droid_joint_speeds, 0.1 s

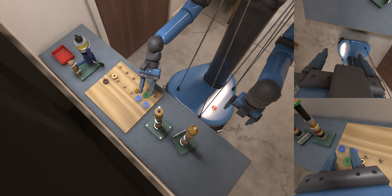R joints -1 -11 100 26 -48 144, 514 -133 78, 66 34 -67, 46 -89 0, 42. L joints 5 -14 125 0 -111 -5, 338 240 126, 0 0 -100, 0 -100 0, 94. Torso joints 726. Base. Camera 759 162 892, -25 -30 -92, -70 72 -5

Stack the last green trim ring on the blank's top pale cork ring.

[0.07, -0.01, -0.25, 0.13, 0.25, -0.15, 0.55, 0.00, 0.00, 0.00, 0.00, 0.00, 0.00, 0.00, 0.000, 0.000, 0.000, 0.00]
